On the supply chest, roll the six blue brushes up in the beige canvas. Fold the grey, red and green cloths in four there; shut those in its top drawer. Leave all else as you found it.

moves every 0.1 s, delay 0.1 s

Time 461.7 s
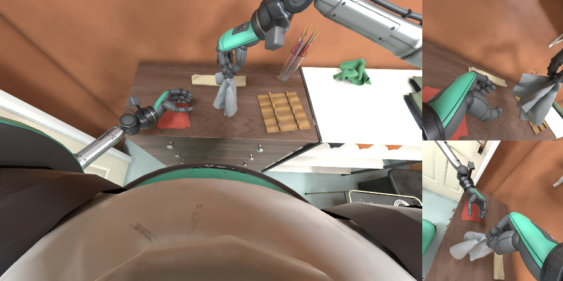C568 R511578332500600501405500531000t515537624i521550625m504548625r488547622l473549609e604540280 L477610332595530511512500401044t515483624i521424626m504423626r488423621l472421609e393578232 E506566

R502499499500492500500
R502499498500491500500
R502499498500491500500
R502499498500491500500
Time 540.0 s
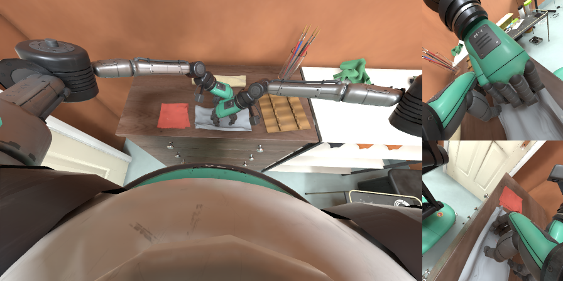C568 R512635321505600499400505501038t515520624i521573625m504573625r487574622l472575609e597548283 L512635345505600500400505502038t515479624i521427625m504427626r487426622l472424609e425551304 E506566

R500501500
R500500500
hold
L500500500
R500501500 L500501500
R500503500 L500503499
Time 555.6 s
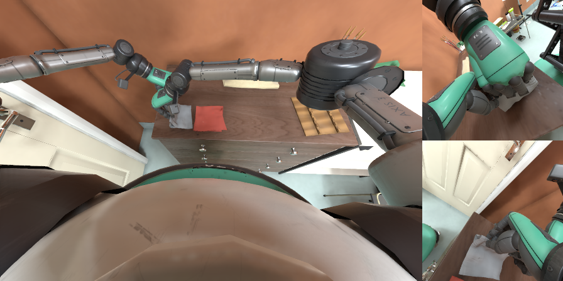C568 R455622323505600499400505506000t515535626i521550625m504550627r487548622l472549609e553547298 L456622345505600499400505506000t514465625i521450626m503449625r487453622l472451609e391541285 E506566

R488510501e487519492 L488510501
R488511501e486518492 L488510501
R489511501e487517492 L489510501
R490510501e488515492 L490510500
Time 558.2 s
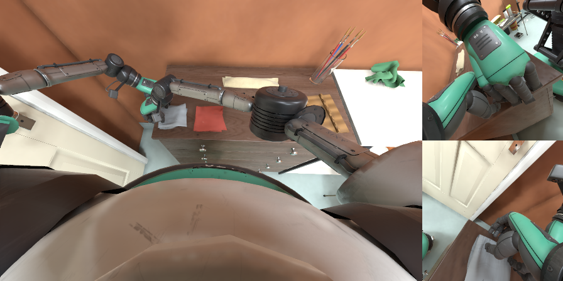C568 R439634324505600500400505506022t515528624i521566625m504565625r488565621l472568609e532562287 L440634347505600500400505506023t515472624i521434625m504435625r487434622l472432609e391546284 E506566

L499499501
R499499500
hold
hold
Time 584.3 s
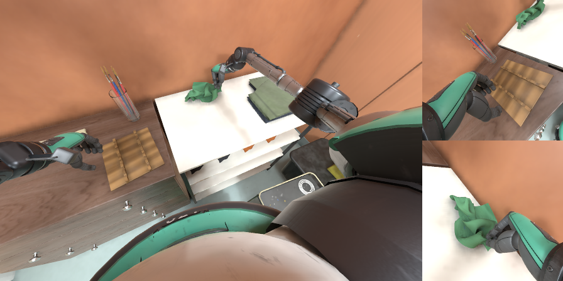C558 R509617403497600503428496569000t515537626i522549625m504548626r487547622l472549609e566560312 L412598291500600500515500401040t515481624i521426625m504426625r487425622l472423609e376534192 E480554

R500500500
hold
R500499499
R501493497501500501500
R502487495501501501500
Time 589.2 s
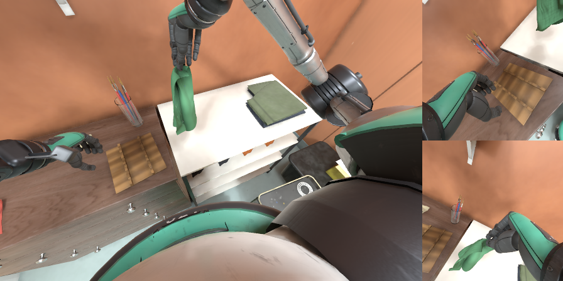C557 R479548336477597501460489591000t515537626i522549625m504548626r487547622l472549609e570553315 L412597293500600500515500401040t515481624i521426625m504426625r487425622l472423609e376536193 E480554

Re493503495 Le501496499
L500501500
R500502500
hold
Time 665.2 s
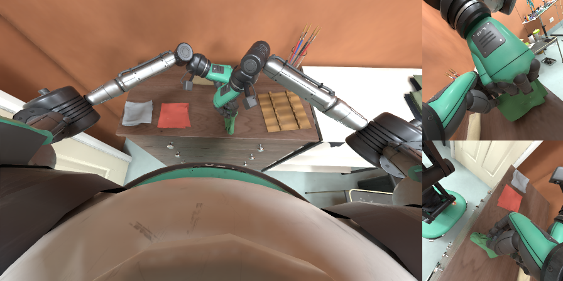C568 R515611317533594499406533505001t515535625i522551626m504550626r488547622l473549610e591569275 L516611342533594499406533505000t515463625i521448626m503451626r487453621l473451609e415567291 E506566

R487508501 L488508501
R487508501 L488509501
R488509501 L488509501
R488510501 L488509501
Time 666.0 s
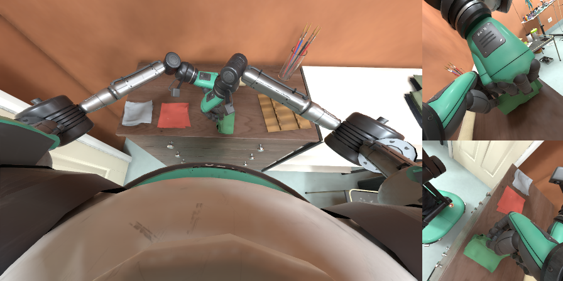C568 R504620318534594498406534505001t515535625i522551626m504550626r488547622l473549610e582572277 L505619342533594498406533505000t515463625i521448626m503451626r487453621l473451609e411570286 E506566

R489510501500500501500 L489510501
R489510500 L489511500500500501500
R489511500 L489510500
R488510501501500502500 L488510501500500502500
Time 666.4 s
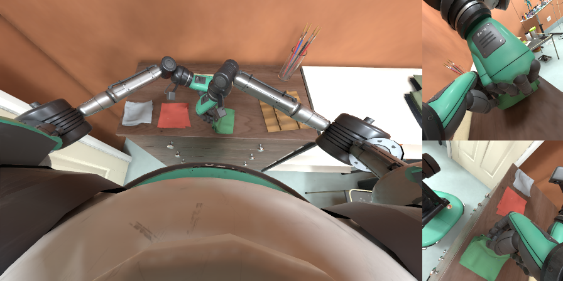C568 R499624318533594498406533505001t515535625i522551626m504550626r488547622l473549610e578574278 L500624343533594498406533505000t515463625i521448626m503451626r487453621l473451609e410571285 E506566

R489509501 L488510501500500502500
R490509500500500502500 L489510500500500502500
R490509500500500503500 L490509500500500503500
R491508501 L491508501
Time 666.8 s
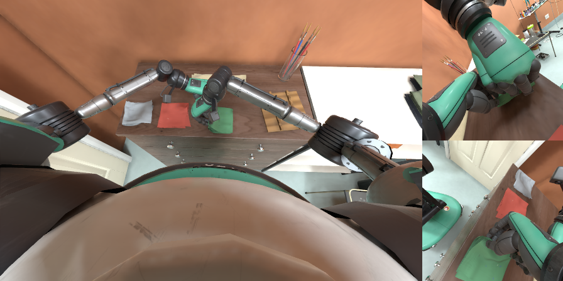C568 R494629319530595498405530505001t515535625i522551626m504550626r488547622l473549610e573576278 L495629343530595498405530505000t515463625i521448626m503451626r487453621l473451609e409571283 E506566

R491507501501500502500 L492507501501500502500
R492507500501500502500 L492506500501501502500
R493506500500500502500 L493505500500501502500
R493505501500500502500 L494505500
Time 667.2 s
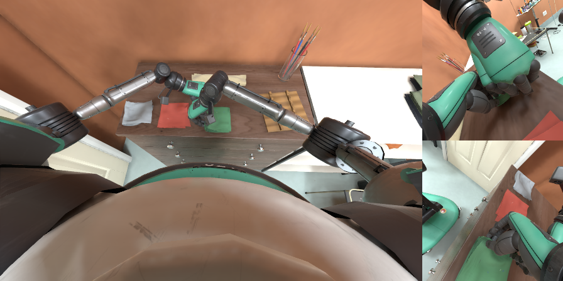C568 R490632319527596499404528505001t515535625i522551626m504550626r488547622l473549610e571577277 L491632343527596499404527505000t515463625i521448626m503451626r487453621l473451609e408571283 E506566

R494504501500500502500 L494504501500500501500
R495503500 L495504501e497497501
R496502500500500501500 L496503500500500501500
hold
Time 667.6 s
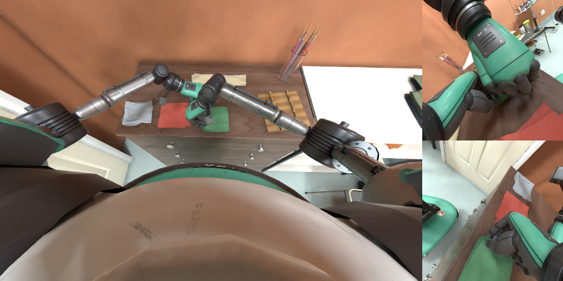C568 R487634319525597499403525505001t515535625i522551626m504550626r488547622l473549610e569578277 L489633343526597499403526505000t515463625i521448626m503451626r487453621l473451609e408571283 E506566

hold
R500500500 L500500500
hold
Rt501513496m500495498 Lm501503498
Rt501508497i499499499m500500499r499505500l499504500 L499499500t500492497i500503499m501499499r500496501l499496501
R499499500t501500499i499507500m500509499r500510500l499510500 L499499500500500501500t500501499i500494500m501490500r500489501l498489501
R498499500t500494500i500516501m500512500r499520502l499517501 L498499500t500508499i500488499m500485500r500485501l500483500
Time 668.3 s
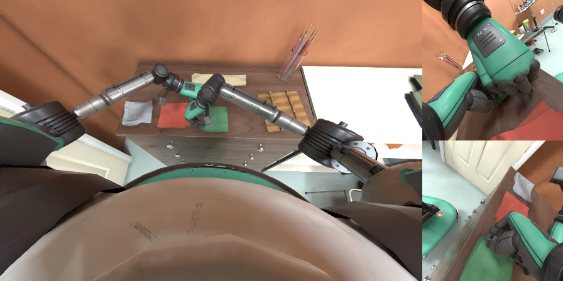C568 R487634319525597499403525505001t515535625i521552626m504550626r487548622l473550610e569578277 L488634343525597498403525505000t515463625i521447626m504450626r487452621l473450609e407570283 E506566

R498499500500500501500t500492500i500513500m500514499r500514500l500511500 L498498500t500510500i500487499m500486500r501490499l500486500
R498498500m500508500l501506499 L498498500i500492500m500493500r500491499l501493500
R498498500i500501499r501502499l501504499 L498498500500500501500t500503500r500495500l500497500
R497498500 L498499500
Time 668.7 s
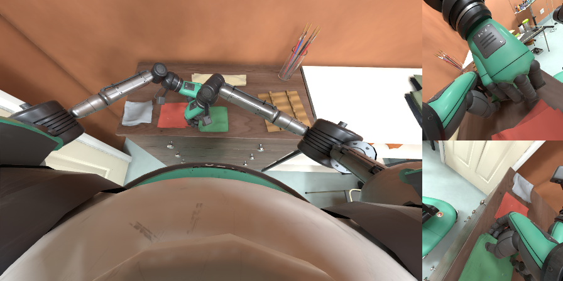C568 R486634319524597499403524505021t515529624i521566626m504565625r487565622l472564610e569578277 L487633344524597498403524505022t515471624i521435625m504434625r488438621l472433610e407570283 E506566

R498499500500500501500 L498499501
R498499500 L498499501
R499499500 L498498500501499501500
L499499500
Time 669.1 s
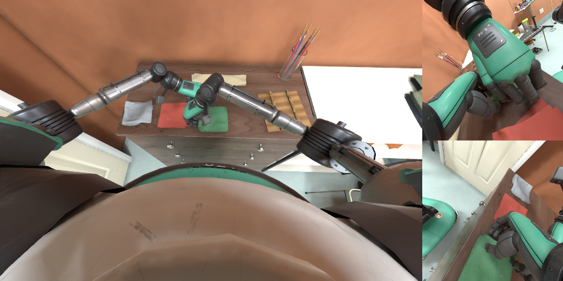C568 R485634319523597499403523505022t515528624i521565625m504565625r488566622l473568609e568578277 L486633344523597498403523505022t515472624i521434626m504435625r488434622l472432609e406569283 E506566

L499500500500500500500
hold
hold
R500493500501500501500 L501493500
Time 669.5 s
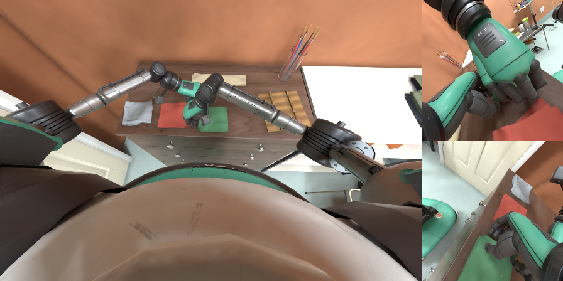C568 R485633319523597499403523505022t515528624i521565625m504565625r488566622l473568609e568578277 L486633344523597499403523505022t515472624i521434626m504435625r488434622l472432609e406569283 E506566

R501485500501500502500 L500485500500500501500
R502481500500501503500 L500481501500501502500
R502480500500501503500e509494503 L500480500500500502500
R504482500500503503500 L499482500500497502500
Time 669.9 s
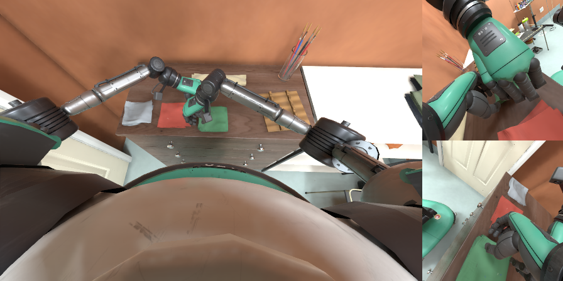C568 R485628320520598499402520506022t515528624i521565625m504565625r488566622l473568609e570578277 L486627344521598499402521506022t515472624i521434626m504435625r488434622l472432609e405567284 E506566

R505484499501506503500 L497484500499494502500
R508485498501509503500 L495485499499491502500
R512485498501510503500 L493486497500489502500
R516486497501511503500 L490487496500489502500
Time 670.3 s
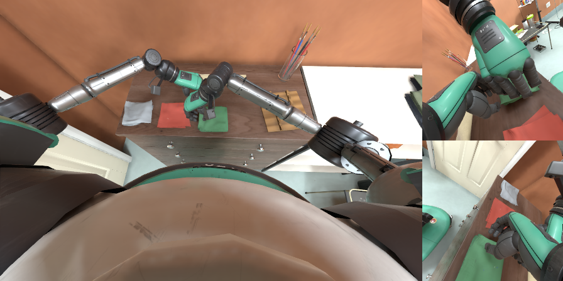C568 R487621319515599499402515514022t515528624i521565625m504565625r488566622l473568609e575576276 L484620344518598500402518497022t515472624i521434626m504435625r488434622l472432609e400563282 E506566

R518486497501511503500 L488488496499489502500
R520488497501511503500 L487488496499488501500
R522489497501511503500 L486489496499488501500
R523490496501511503500 L484491495500488502500
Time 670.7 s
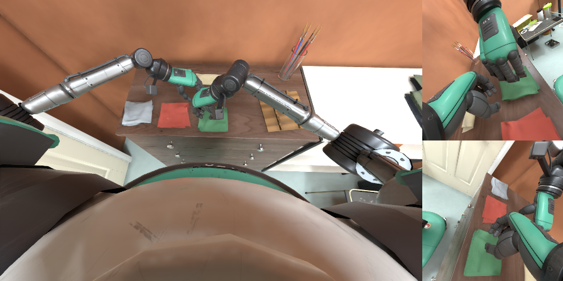C568 R495615318510599499405510531022t515528624i521565625m504565625r488566622l473568609e584577271 L479615342516599502403516480022t515472624i521434626m504435625r488434622l472432609e393559278 E506566

R525491496501511503500 L484492494500489502500
R525493495501511503500 L484493494499489502500
R525494495501511503500 L484494494499488502500
R525495496501511503500 L485495494499488502500
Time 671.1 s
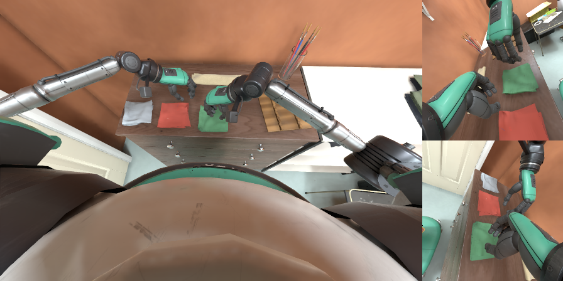C568 R505611317505600499412505547022t515528624i521565625m504565625r488566622l473568609e595576263 L472611340513599504408513463022t515472624i521434626m504435625r488434622l472432609e386553272 E506566

R524496496501511503500 L486496494500489502500
R523498496501512503500 L487498494500489502500
R521500496501512502500 L489500493500489501500
R521500496502511502500 L490500493500490500500
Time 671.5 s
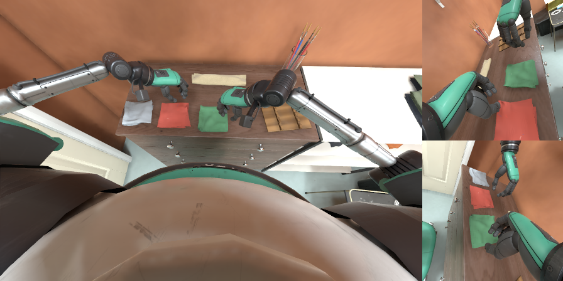C568 R515610315500600500421500561022t515528624i521565625m504565625r488566622l473568609e604573254 L466610338509599506416511447022t515472624i521434626m504435625r488434622l472432609e381548267 E506566

R521500496502511501500 L489499493500490500500
R520500496502511501500 L489500492500490500500
R520500496502511501500 L490500492501490500500
R521500496502512501500 L490500492501490499500
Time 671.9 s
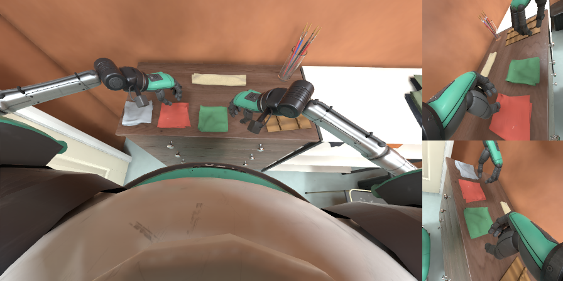C568 R524610313498600504433496574022t515528624i521565625m504565625r488566622l473568609e611570245 L461610334508599507425511435022t515472624i521434626m504435625r488434622l472432609e377544261 E506566

R522500496502512501500 L490500491500490499500
R521500496502511501500 L490500491500490500500
R521501496502511501500 L491500491500490500500
R521501496502511501500 L491501490501490500500
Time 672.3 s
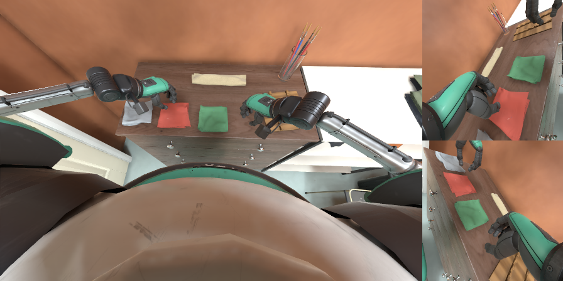C568 R534610312497600507447493584022t515528624i521565625m504565625r488566622l473568609e616565237 L457610331508599510436512424022t515472624i521434626m504435625r488434622l472432609e375539257 E506566

R521501496502511502500 L490501490501490500500
R520501496502511501500 L491501490500491499500
R519501496502510501500 L492501491500491499500
R517501496502509501500 L493501491500492500500
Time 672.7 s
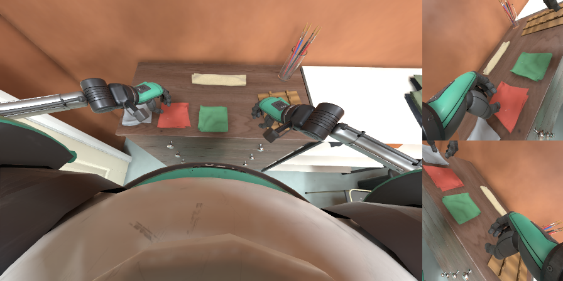C568 R543610310497599511462489592022t515528624i521565625m504565625r488566622l473568609e621558230 L453610326507599512447514416022t515472624i521434626m504435625r488434622l472432609e373534253 E506566

R515501497502508501500 L494501492500493500500
R514501498501507500500 L495501493500494500500
R512501498501506500500 L496501494500495500500
R510501498501505501500 L497501495501496500500
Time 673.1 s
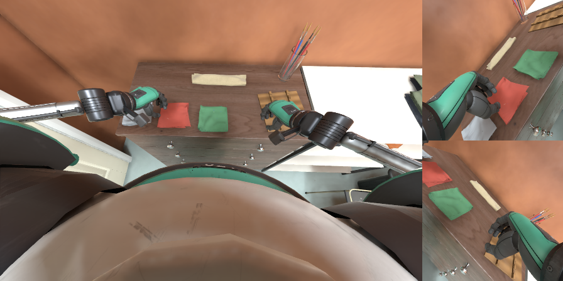C568 R550611309497599514474486596022t515528624i521565625m504565625r488566622l473568609e623552226 L450611323506599513457514411022t515472624i521434626m504435625r488434622l472432609e373531251 E506566

R507501498500504501500 L497501496501496500500
R504500499500503500500
hold
hold
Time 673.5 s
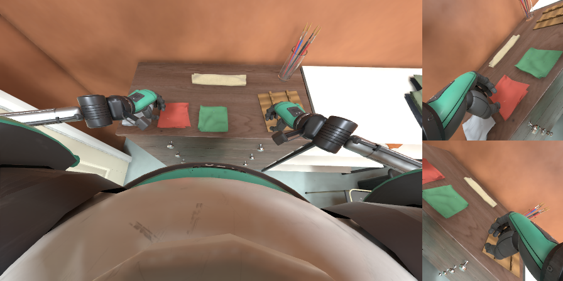C568 R553611309497599515480485597022t515528624i521565625m504565625r488566622l473568609e624549225 L449611321506599514462515409022t515472624i521434626m504435625r488434622l472432609e372530250 E506566

hold
E507498
E526491
E556482
E589472
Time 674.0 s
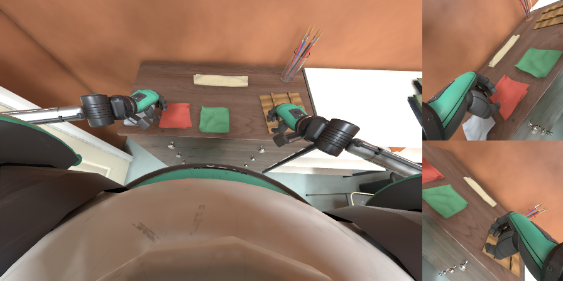C567 R557611305498599515486485598022t515528624i521565625m504565625r488566622l473568609e624549217 L454611324506599514456515411022t515472624i521434626m504435625r488434622l472432609e374530257 E509565

E618464
E639457
E650454
E650453
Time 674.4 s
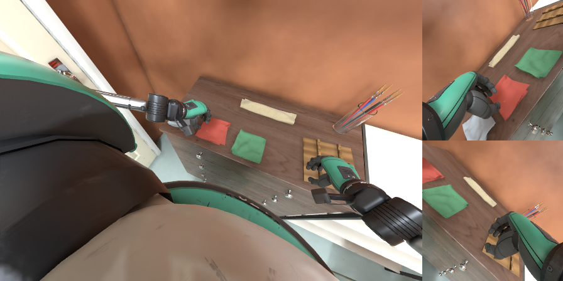C559 R583614272504599515528485595022t515528624i521565625m504565625r488566622l473568609e607552165 L496614332512599510424515437022t515472624i521434626m504435625r488434622l472432609e396533304 E533557

E639457
E619463
E589472
E555483
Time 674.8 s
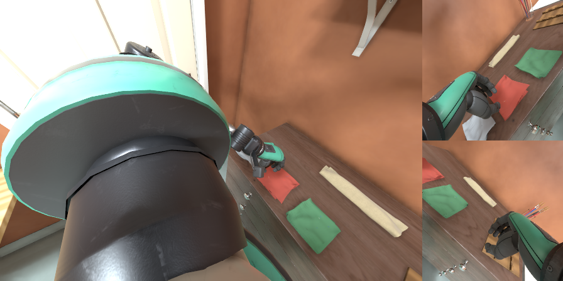C546 R592619208512599509581485557022t515528624i521565625m504565625r488566622l473568609e545557109 L561619309515599501401515498022t515472624i521434626m504435625r488434622l472432609e465538349 E572545

hold
hold
hold
hold
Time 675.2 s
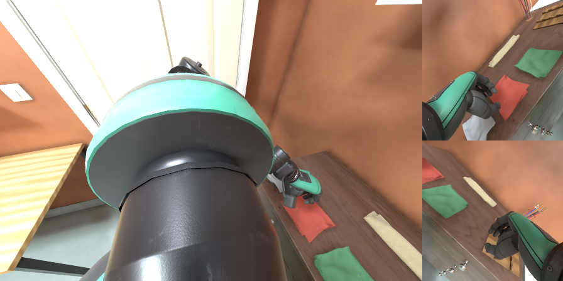C544 R589620196513599507587485546022t515528624i521565625m504565625r488566622l473568609e529558103 L572620299515599499402515511022t515472624i521434626m504435625r488434622l472432609e482539352 E579543

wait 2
E498500
E486504
E462512
E431522
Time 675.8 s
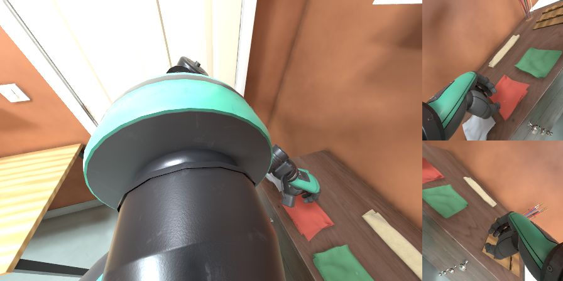C544 R590620198513599507586485548022t515528624i521565625m504565625r488566622l473568609e532558104 L570620301515599499402515509022t515472624i521434626m504435625r488434622l472432609e479539352 E578543

E399532
E373539
E355545
E348547
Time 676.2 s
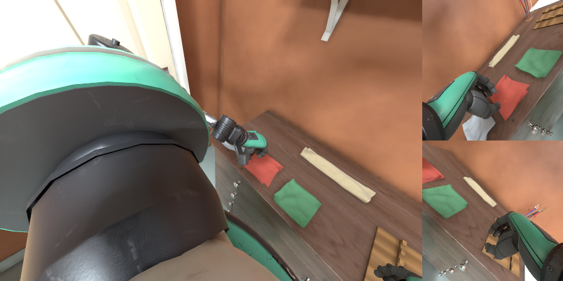C554 R591616248508599513551485585022t515528624i521565625m504565625r488566622l473568609e588554138 L523616328514599507410515459022t515472624i521434626m504435625r488434622l472432609e418535327 E548553

E353546
E368541
E392533
E424523
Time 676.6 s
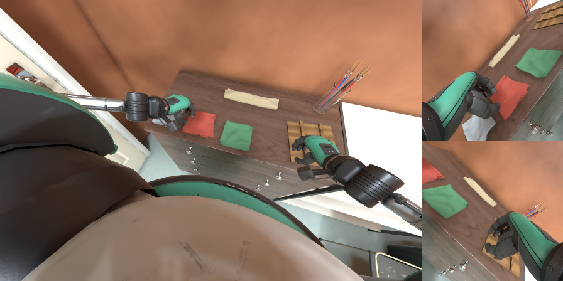C564 R567612295500599515500485599022t515528624i521565625m504565625r488566622l473568609e621550199 L468612328508599513444515418022t515472624i521434626m504435625r488434622l472432609e379531274 E517562

hold
hold
hold
hold
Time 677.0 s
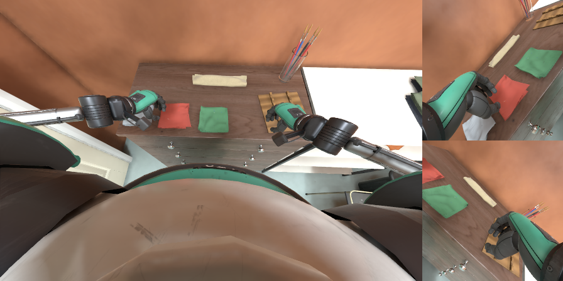C568 R553611309497599515481485597022t515528624i521565625m504565625r488566622l473568609e624549225 L449611321506599514462515409022t515472624i521434626m504435625r488434622l472432609e372530250 E506566

hold
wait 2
B498500500
B489500500
L500499499 B475501500
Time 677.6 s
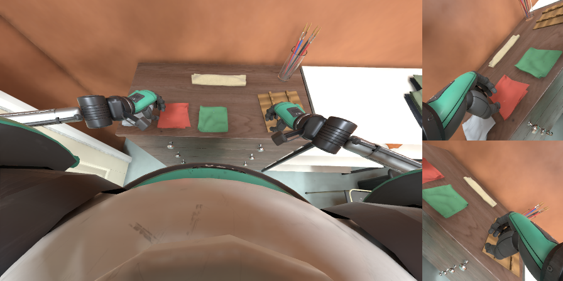C568 R553611308497599514480485597022t515528624i521565625m504565625r488566622l473568609e624549223 L449611321506599514462515409022t515472624i521434626m504435625r488434622l472432609e372530248 E506566

B461502500
B450503500
B443503500
B441503500
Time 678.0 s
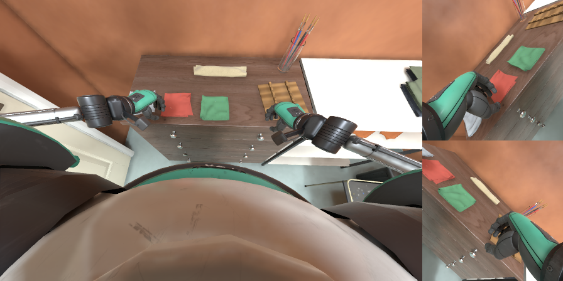C568 R553611309497599515480485597022t515528624i521565625m504565625r488566622l473568609e625549228 L449611321506599514462515409022t515472624i521434626m504435625r488434622l472432609e373530253 E506566

B443503500
B449503499
B457502499
B469501500
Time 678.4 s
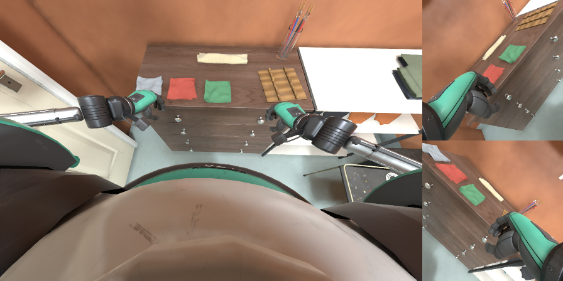C568 R553611309497599515480484597022t515528624i521565625m504565625r488566622l473568609e625549228 L449611322506599514462515409022t515472624i521434626m504435625r488434622l472432609e373530253 E506566

B483501501
hold
hold
hold
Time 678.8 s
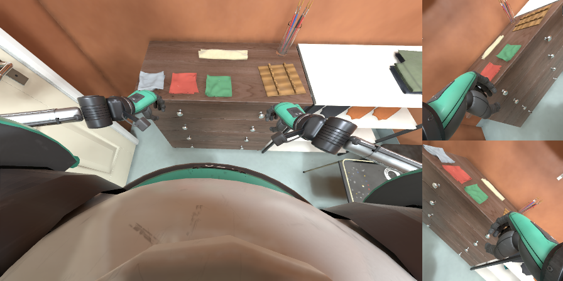C568 R553611309497599515480484597022t515528624i521565625m504565625r488566622l473568609e624549226 L449611322506599515462516409022t515472624i521434626m504435625r488434622l472432609e372530251 E506566

hold
hold
hold
hold
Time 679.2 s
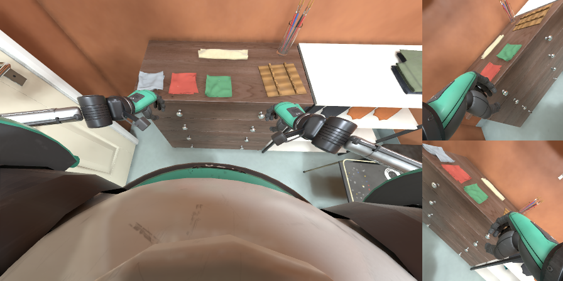C568 R553611309497599515480485597022t515528624i521565625m504565625r488566622l473568609e624549225 L449611321506599514462515409022t515472624i521434626m504435625r488434622l472432609e372530250 E506566

hold
hold
hold
R500502499 L500502499
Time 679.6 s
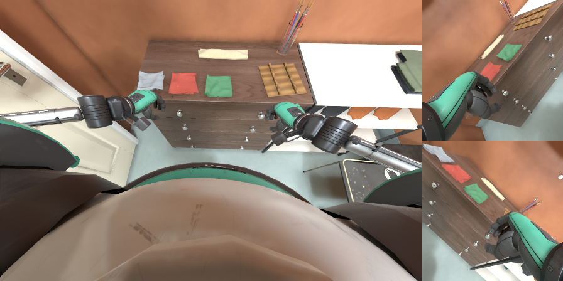C568 R553611309497599515480485597022t515528624i521565625m504565625r488566622l473568609e624549225 L449611321506599514462515409022t515472624i521434626m504435625r488434622l472432609e372530250 E506566

R500509499e499512498 L500509499e500508501
R500518500e499522498 L500518500e500516502
R500525500e499528498 L500525500e500521503
R500526501e498529497 L500525501e500521504
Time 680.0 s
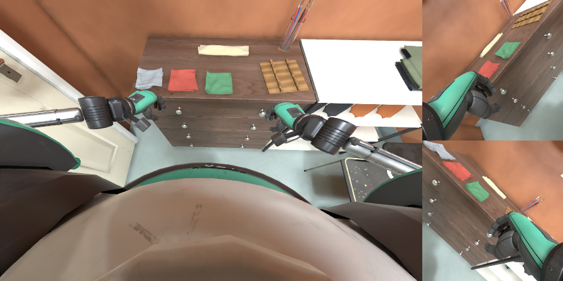C569 R553612307497599515480485597022t515528624i521565625m504565625r488566622l473568609e624549223 L449612320506599514462515409022t515472624i521434626m504435625r488434622l472432609e372528250 E506566

R499526501499500500500e495534494 L500524500e500520504
R500523500e496530495 L500520500500500500500e500516504
R500520499499500500500e500522500 L500515500e500512504
R500514500e503513504 L500509500e500507503
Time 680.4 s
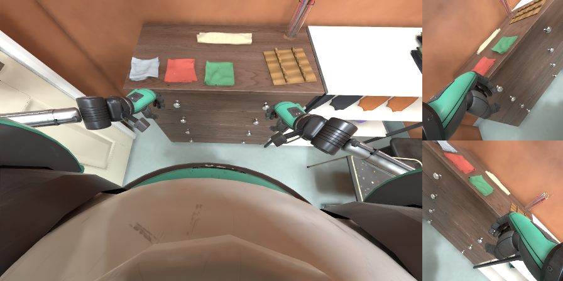C570 R553613305497599514481486597022t515528624i521565625m504565625r488566622l473568609e622552218 L448612317506599514462515409022t515472624i521434626m504435625r488434622l472432609e372527248 E506566

Re502505503
hold
hold
hold
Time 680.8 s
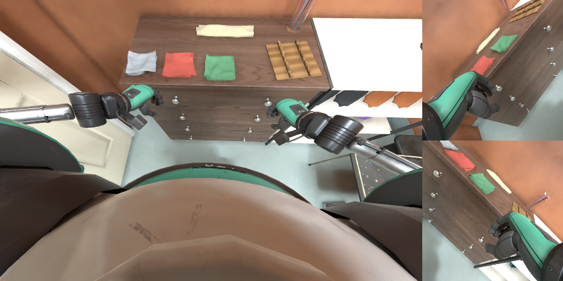C571 R552611303497599513480486597022t515528624i521565625m504565625r488566622l473568609e623551218 L448609316506599514462515409022t515472624i521434626m504435625r488434622l472432609e372524248 E506566

hold
L500503501502499499500t500505500i500495500m500495500r500494500l501495500
R500500500 L500505502505498499500t500511500i500489500m500489500r500489500l501489500
L500506503507498498500t500513500i500487500m500487500r500489500l500488500
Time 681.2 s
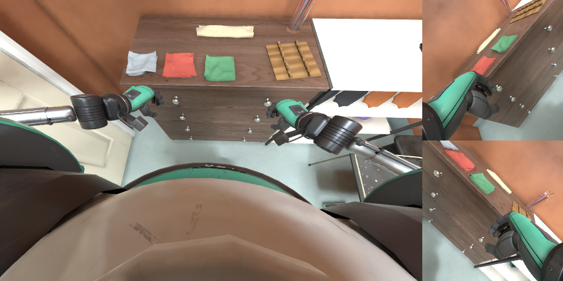C571 R552611303497599513480487597022t515528624i521565625m504565625r488566622l473568609e623552218 L448610317506598516463517409028t515474624i521432626m504432625r488431622l472429609e372525248 E506566

L500507503508497497500r500492500l500491500
L501509504509497497500
L501510505510497497500i500499500r500498500
L501511505510496497500
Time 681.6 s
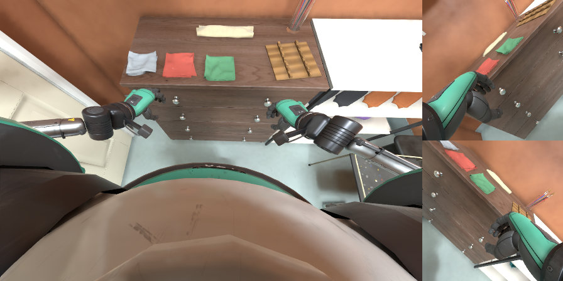C571 R552611303497599513480486597022t515528624i521565625m504565625r488566622l473568609e623552218 L449613319509595529467530411050t515485624i521421626m504421625r488421622l473418610e372529248 E506566

L501511505510496497500
L501511506511496497500
L501511506511496497500
L501512506511496497500
